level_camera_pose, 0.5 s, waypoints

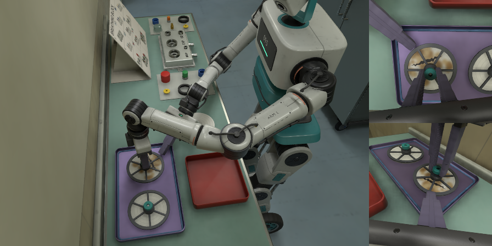R -86 912 670, -51 56 -66, -79 0 61, 0. L -148 891 609, 0 100 0, 31 0 -95, 27. Camera 1813, 0 75 67, 100 0 0
R479728417449556434421500561000 L463723402500600500531500405027

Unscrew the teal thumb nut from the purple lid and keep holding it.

R479729418450556435421500561000 L463723402500600500586500450018
